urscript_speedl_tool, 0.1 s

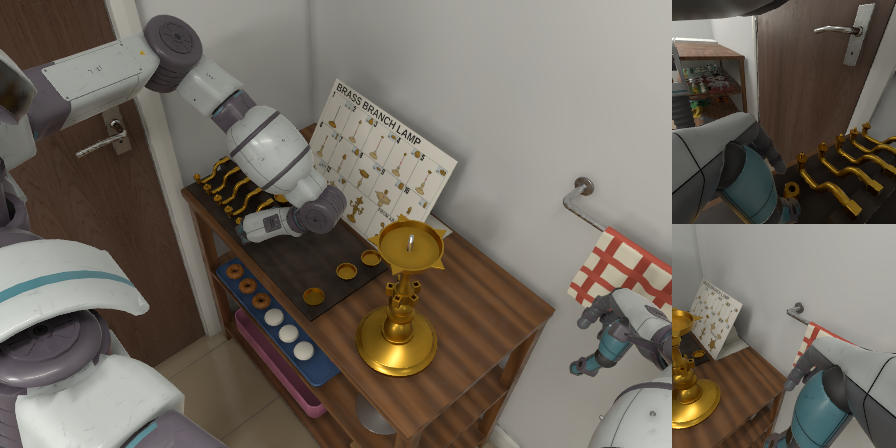R 390 793 474, -32 94 14, 39 -1 92, 43, tips 21 15 153, 22 101 155, 9 55 93. L -188 1062 952, -23 82 53, 93 2 38, 22, tips 22 -28 153, 22 -87 155, 9 -54 93. Base. Camera 1117, 0 74 67, 100 0 0

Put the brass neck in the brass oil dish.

speedl(in_tool([0.000, 0.000, 0.000, 0.00, 0.00, 0.00]), a=5) # right
rq_move(165) # right
set_thumb([0.000, 0.000, 0.000]) # right
set_index([0.000, 0.000, 0.000]) # right
set_middle([0.000, 0.000, 0.000]) # right
speedl(in_tool([-0.012, -0.002, 0.050, 0.00, 0.00, 0.00]), a=5) # left
rq_move(211) # left
set_thumb([-0.002, -0.027, -0.002]) # left
set_index([0.001, 0.013, 0.000]) # left
set_middle([0.000, 0.000, 0.000]) # left
set_base([0.000, 0.000, 0.00])
